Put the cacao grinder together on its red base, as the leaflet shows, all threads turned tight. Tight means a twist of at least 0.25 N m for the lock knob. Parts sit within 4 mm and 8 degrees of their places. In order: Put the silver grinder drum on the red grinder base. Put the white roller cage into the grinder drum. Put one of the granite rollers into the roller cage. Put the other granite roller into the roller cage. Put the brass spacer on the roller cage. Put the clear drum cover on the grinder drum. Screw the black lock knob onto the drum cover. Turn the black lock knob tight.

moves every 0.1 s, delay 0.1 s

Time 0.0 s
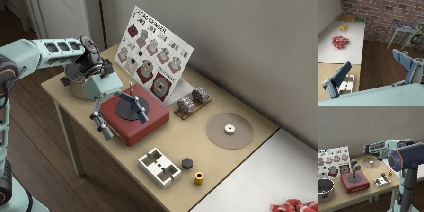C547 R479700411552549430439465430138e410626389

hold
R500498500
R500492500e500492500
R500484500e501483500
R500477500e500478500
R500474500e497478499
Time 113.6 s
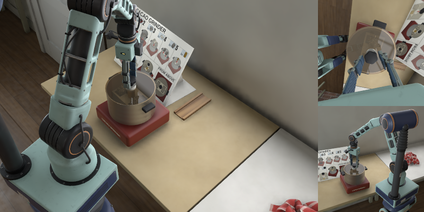C547 R474730502500600500521500598054e462607432

R500500500501448500500e513503495
R500500499500449500500
R500500500500449501500
R500500501500449501500
R500500500500448501500
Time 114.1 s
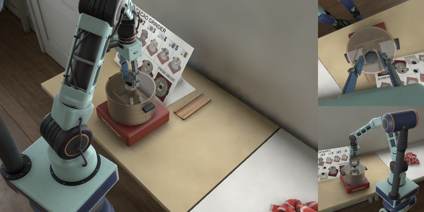C547 R474730502500600500430500572054e469608430

R500500500500448501500e517506496
R500501500500448500500
R500500500500448500500
R499500500500449501500e519508496
R500500500500448501500
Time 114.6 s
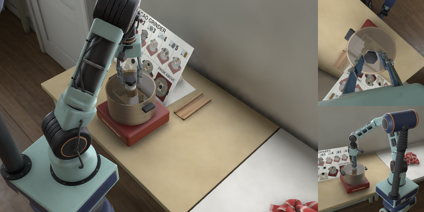C547 R474730502500600500402500482054e476611428

R501501500500449501500
R500500500500449501500
R500500500500448501500e521512496
R500500500500448500500
R500501501500448500500
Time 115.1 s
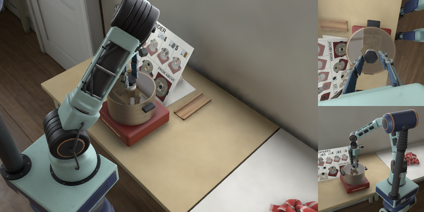C547 R474730501499600500460500408054e487617426

R500500500500448501500e523517497
R500500500500450501500
R501500500500459501500
R500501500500469500460
R500501500500482500460
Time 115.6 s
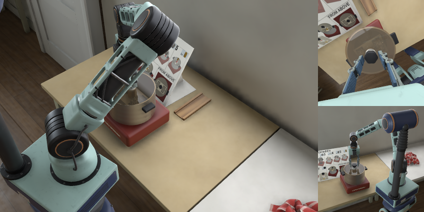C547 R474730502500600500548500413054e498625425

R499501500500494500460
R499500500500507500460
R500500500500520500490e494495500
R500500500500536500490
R500500500500549499490
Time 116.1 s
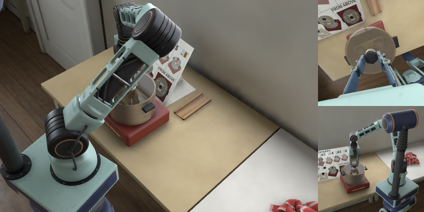C547 R474730502500600500551500414042e498625425

R499500500500555499500e479483503
R499500500500555499500
R499500500500555499500
R499500500499555499500
R499500500499555499500
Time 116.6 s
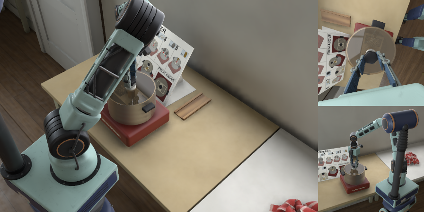C547 R474730502499600500456500410041e487617426

R500500500499555499500e481490504
R500500500500554499500
R499500500500555499500
R499500500499555499500
R499500500499554499500e484494505
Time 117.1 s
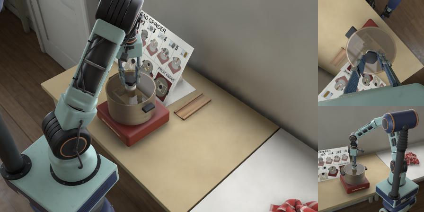C547 R474730502499600501400499493041e476611429

R500500500499554498500
R500500500499555498500
R500500500499555498500
R499500500498555498500
R499500500498554498500e488498505
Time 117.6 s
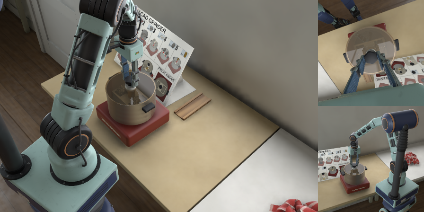C547 R474730502499600502443498582041e467608430

R499500500498555499500
R500500500497555499500
R500500500497555500500
R500499500497555500500
R500499500497553501500
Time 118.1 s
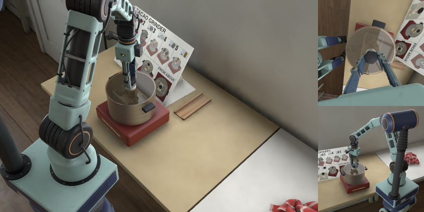C547 R474730502500600502541498591041e460606432

R500499500498544501500
R500499500498532501500
R500499500499519501500
hold
hold
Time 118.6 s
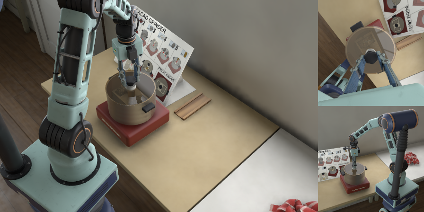C547 R474730502501600501589499545041e456606434

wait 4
R500498500
hold
hold
R500498500499502502515
hold
hold
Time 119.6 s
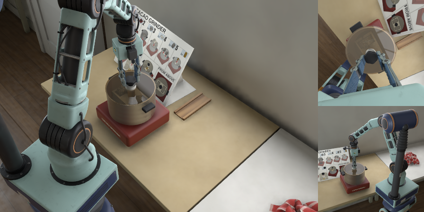C547 R474730502500600500590500544045e456606434

hold
R500501499500500500500
hold
R500496500500500500503
R500489501
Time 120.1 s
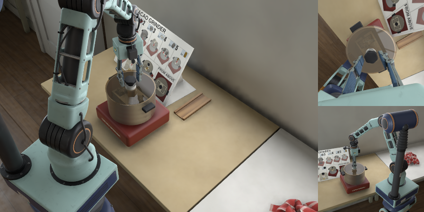C547 R474730501500600500590500543057e456606434

R499479498500500500512
R498468494
R495463486500500500512
R491466477
R490475474499500500505
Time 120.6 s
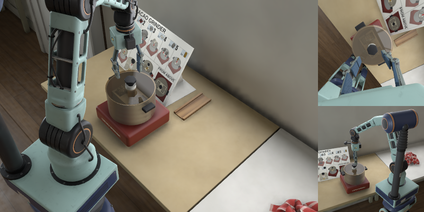C547 R472715497500600500590500543077e452602425

R493485480
R496493489
hold
R500499499
R500500500
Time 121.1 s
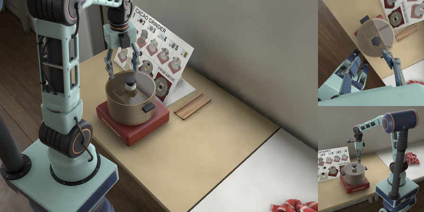C547 R470708490500600500590500543080e446599415

hold
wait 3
R500501501
hold
R500500500
hold
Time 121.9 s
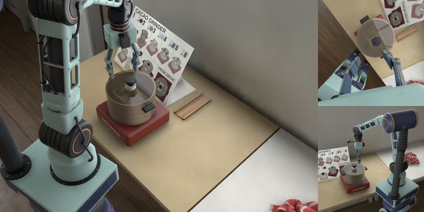C547 R470709490500600500590500543080e446599415

hold
hold
hold
hold
hold
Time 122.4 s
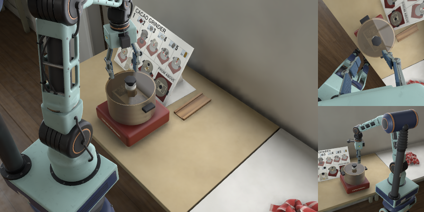C547 R470709490500600500590500543080e446599415

hold
hold
hold
hold
hold
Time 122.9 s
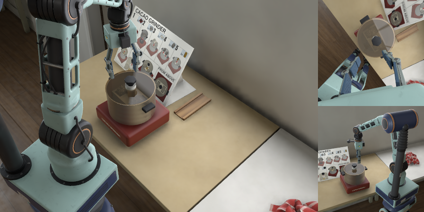C547 R470709490500600500590500543080e446599415

done
